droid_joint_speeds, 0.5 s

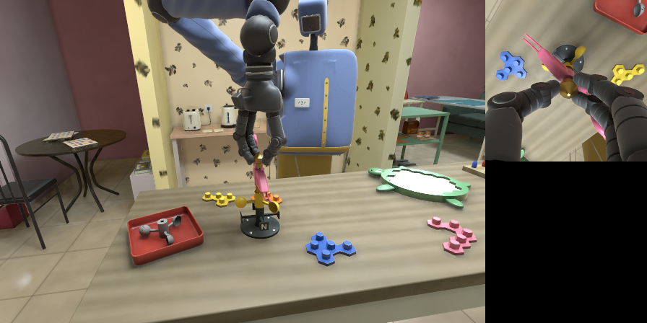R joints 128 32 -119 101 -77 29 -81, 775 -200 205, 0 0 -100, -58 -82 0, 16, tips 0 -19 177, 15 19 178, -15 19 178. Torso joints 787. Camera 1355 -154 403, -93 -14 -34, -14 99 -4

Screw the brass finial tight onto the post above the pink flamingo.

[-0.08, 0.04, 0.13, -0.02, -0.11, -0.06, 1.77, 1.00, 0.000, 0.000, 0.000, 0.000, 0.000, 0.000, 0.000, 0.000, 0.000, -0.002]
